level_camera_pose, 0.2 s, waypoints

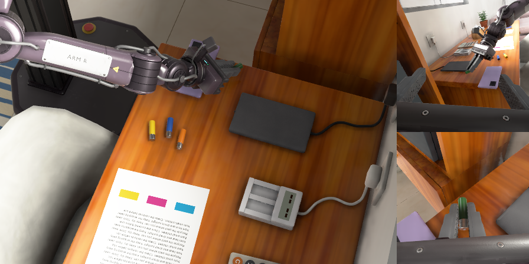R 79 1290 880, 69 58 44, 54 0 -84, 13. L 45 1143 1184, 12 7 -99, -94 33 -9, 110. Camera 1333, 0 88 48, 100 0 0
R520823470569558544554500416013 L511786546512507401406533491110

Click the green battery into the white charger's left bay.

R521817460574557536544499410000
